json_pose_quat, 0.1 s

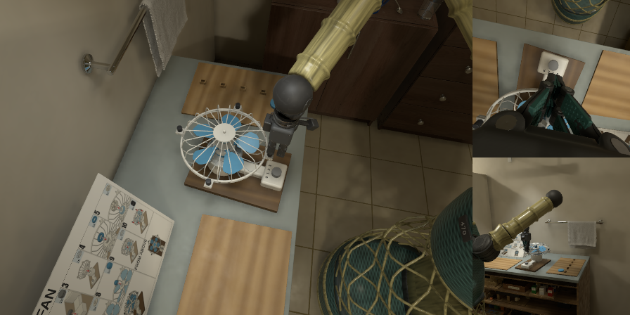R 652 -172 186, 0 0 -100, 14 99 0, 0. Base. Camera 721 311 939, 5 -50 -86, -99 -16 4
{"arm": {"position": [0.652, -0.172, 0.186], "rotation": [0.001, 0.069, 0.998, -0.002], "gripper": 0.000}, "base": [0.000, 0.000, 0.000]}

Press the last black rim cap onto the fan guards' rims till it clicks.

{"arm": {"position": [0.652, -0.171, 0.184]}}
